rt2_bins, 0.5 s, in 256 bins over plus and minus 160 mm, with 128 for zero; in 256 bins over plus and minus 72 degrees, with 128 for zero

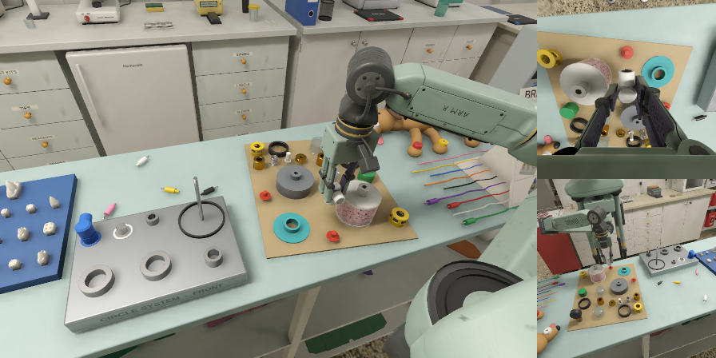R 561 -23 123, 0 1 -100, 2 100 1, 27. Base. Camera 192 255 558, 68 -24 -69, -28 -96 5

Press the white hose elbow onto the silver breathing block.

0 115 165 144 128 128 97 221 128 128 128
